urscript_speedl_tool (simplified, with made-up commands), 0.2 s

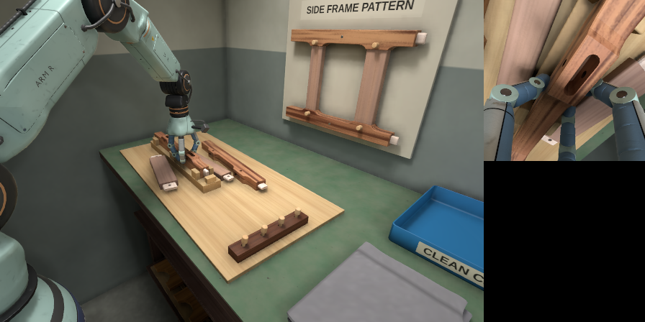R -198 404 840, 1 100 0, -78 1 -62, 27, tips 0 -27 150, 16 14 145, -10 13 146. Base. Camera 467, 0 45 89, 100 1 0

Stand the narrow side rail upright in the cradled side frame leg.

speedl(in_tool([-0.024, 0.008, 0.000, 0.00, 0.00, 0.00]), a=5)
rq_move(233)
set_thumb([0.000, 0.000, 0.000])
set_index([0.010, -0.005, 0.005])
set_middle([-0.006, -0.001, 0.005])
set_base([0.000, 0.000, 0.00])
